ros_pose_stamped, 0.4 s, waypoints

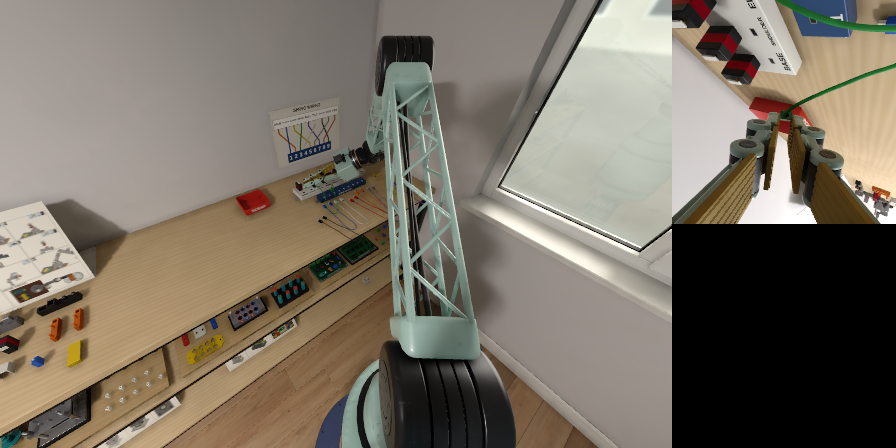R 907 -324 115, 53 69 -50, -85 45 -28, 11. Base. Camera 46 160 752, 59 -44 -68, -60 -80 0
pose: {position: {x: 0.9072, y: -0.3236, z: 0.1147}, orientation: {x: -0.503, y: 0.704, z: 0.145, w: 0.479}}
gripper: {position: 0.0107}
base: {forward: 0.0000, left: 0.0000, turn_left: 0.000}

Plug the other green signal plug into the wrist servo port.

pose: {position: {x: 0.9221, y: -0.3743, z: 0.1328}, orientation: {x: -0.783, y: 0.522, z: 0.003, w: 0.338}}
gripper: {position: 0.0000}
base: {forward: 0.0000, left: -0.0001, turn_left: 0.000}
